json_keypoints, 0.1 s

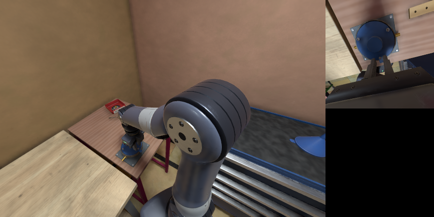R 376 114 85, 1 0 -100, 61 -79 1, 22. Base. Camera 19 121 612, 71 -30 -64, -39 -92 0
{"arm": {"points": [374.5, 113.9, 205.2, 363.3, 130.5, 85.1, 388.9, 97.6, 85.4]}, "base": [0.0, 0.0, 0.000]}

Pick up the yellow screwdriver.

{"arm": {"points": [389.6, 111.5, 239.0, 369.3, 138.7, 118.7, 413.1, 84.5, 119.2]}, "base": [0.0, -0.1, 0.000]}
